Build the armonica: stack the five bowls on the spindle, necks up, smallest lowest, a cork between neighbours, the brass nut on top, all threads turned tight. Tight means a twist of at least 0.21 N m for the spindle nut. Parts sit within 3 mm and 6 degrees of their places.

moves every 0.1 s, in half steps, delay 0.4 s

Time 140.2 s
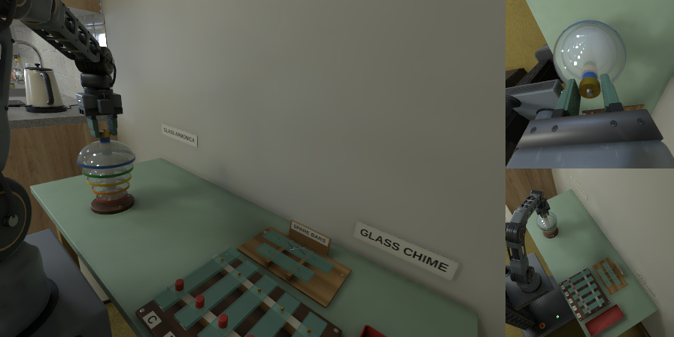C521 R398552429500600499565500576045e407478348

R502444487
R504432469
R507434445
R510444424
R511458423
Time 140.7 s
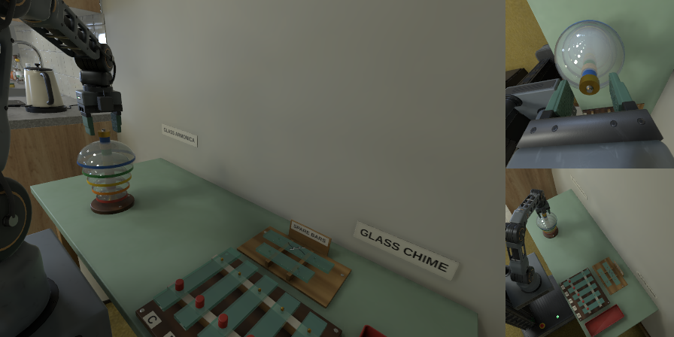C521 R398547429500600499566500575060e407477346

R509468438
R506482462
R501494483
hold
hold
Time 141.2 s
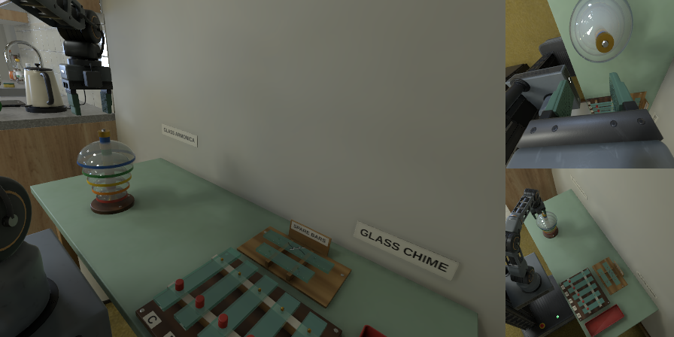C521 R400533412500600500566500575060e410472327

hold
hold
hold
hold
hold
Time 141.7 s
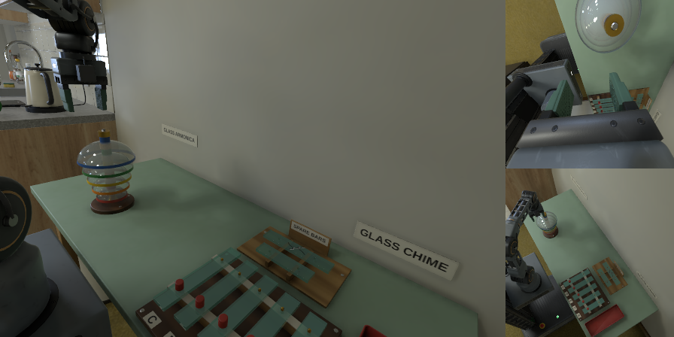C521 R400531409500600499566500575060e410472325

hold
hold
hold
hold
hold
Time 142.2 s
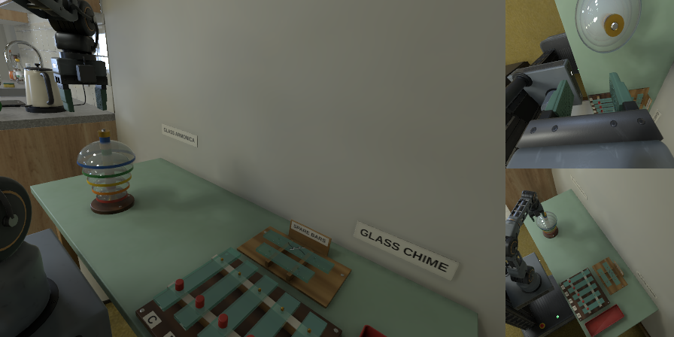C521 R400531409500600499566500575060e410472325

hold
hold
hold
hold
hold
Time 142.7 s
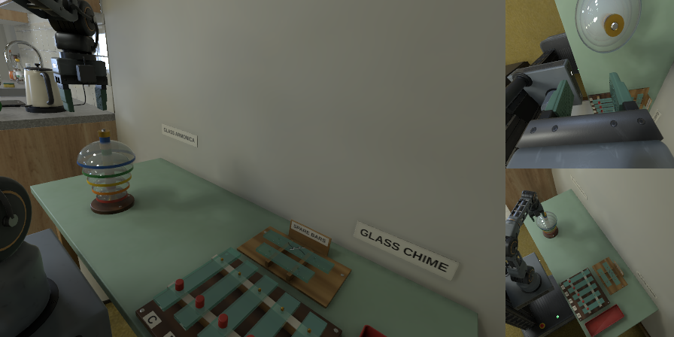C521 R400531409500600499566500575060e410472325

done
